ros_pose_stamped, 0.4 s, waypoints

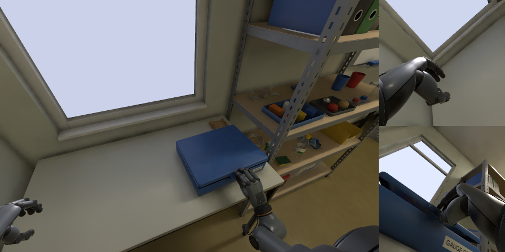R 417 -373 893, 98 0 -21, 21 0 98, 9, tips 16 33 124, 24 57 125, 6 60 124, -14 58 120. L 462 319 995, 30 -4 -95, -95 11 -30, 40, tips 16 -19 123, 26 -75 125, 6 -75 125, -15 -75 121. Base. Head -22 40. Camera 128 -32 1500, 71 -29 -64, -38 -93 0
right_pose: {position: {x: 0.4172, y: -0.3734, z: 0.8934}, orientation: {x: 0.549, y: 0.552, z: 0.444, w: 0.444}}
right_gripper: {position: 0.0086}
right_thumb: {thumb_x: 0.0164, thumb_y: 0.0334, thumb_z: 0.1242}
right_index: {index_x: 0.0244, index_y: 0.0569, index_z: 0.1246}
right_middle: {middle_x: 0.0056, middle_y: 0.0601, middle_z: 0.1238}
right_ring: {ring_x: -0.0135, ring_y: 0.0576, ring_z: 0.1201}
left_pose: {position: {x: 0.4624, y: 0.3187, z: 0.9951}, orientation: {x: -0.658, y: 0.738, z: -0.113, w: 0.101}}
left_gripper: {position: 0.0398}
left_thumb: {thumb_x: 0.0162, thumb_y: -0.0189, thumb_z: 0.1232}
left_index: {index_x: 0.0261, index_y: -0.0752, index_z: 0.1248}
left_middle: {middle_x: 0.0056, middle_y: -0.0752, middle_z: 0.1246}
left_ring: {ring_x: -0.0151, ring_y: -0.0751, ring_z: 0.1211}
base: {forward: 0.0000, left: 0.0000, turn_left: 0.000}
head: {pan: -0.385, tilt: 0.698}

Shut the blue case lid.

right_pose: {position: {x: 0.4193, y: -0.3734, z: 0.8853}, orientation: {x: 0.546, y: 0.551, z: 0.445, w: 0.447}}
right_gripper: {position: 0.0000}
right_thumb: {thumb_x: 0.0172, thumb_y: 0.0467, thumb_z: 0.1201}
right_index: {index_x: 0.0244, index_y: 0.0514, index_z: 0.1227}
right_middle: {middle_x: 0.0056, middle_y: 0.0574, middle_z: 0.1231}
right_ring: {ring_x: -0.0137, ring_y: 0.0575, ring_z: 0.1200}
left_pose: {position: {x: 0.4627, y: 0.3187, z: 0.9950}, orientation: {x: -0.658, y: 0.738, z: -0.113, w: 0.100}}
left_gripper: {position: 0.0400}
left_thumb: {thumb_x: 0.0163, thumb_y: -0.0187, thumb_z: 0.1232}
left_index: {index_x: 0.0264, index_y: -0.0752, index_z: 0.1248}
left_middle: {middle_x: 0.0056, middle_y: -0.0756, middle_z: 0.1245}
left_ring: {ring_x: -0.0155, ring_y: -0.0751, ring_z: 0.1211}
